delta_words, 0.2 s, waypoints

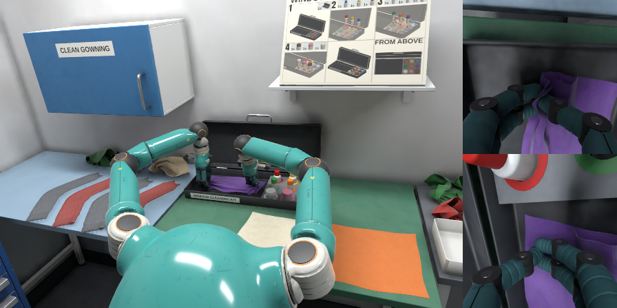R 41 676 1200, 15 88 44, -30 47 -83, 0, tips 0 -4 144, 12 3 146, -12 2 146. L -156 672 1194, 2 100 3, 33 -4 94, 0, tips 0 5 143, 12 -6 145, -12 -7 145. Base. Camera 698, -3 42 91, 100 8 0

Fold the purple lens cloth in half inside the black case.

R right 0t500507497i500495498m500494497 L right 2 away 5 tipaway 0t500486492i500512495m500513494 B500500500
